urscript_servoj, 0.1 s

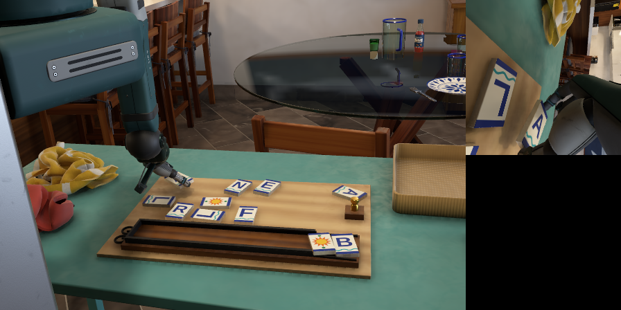R joints -37 94 85 -52 -56, 515 318 49, 66 -13 -74, 20 98 0, 45, tips 15 6 124, 15 87 125, 6 44 67. Torso joints 943. Base. Camera -256 -573 590, 68 62 -39, 65 -76 -7
servoj([-0.6442, 1.6337, 1.4771, -0.9065, -0.9791])
rq_move(136)
set_thumb([0.015, 0.006, 0.124])
set_index([0.015, 0.087, 0.125])
set_middle([0.006, 0.044, 0.067])
set_torso([0.943])
set_base([0.000, 0.000, 0.0000])

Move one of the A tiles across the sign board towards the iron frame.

servoj([-0.5764, 1.5847, 1.6019, -0.9820, -0.9835])
rq_move(175)
set_thumb([0.016, 0.011, 0.124])
set_index([0.016, 0.082, 0.125])
set_middle([0.006, 0.044, 0.068])
set_base([0.000, 0.000, 0.0001])
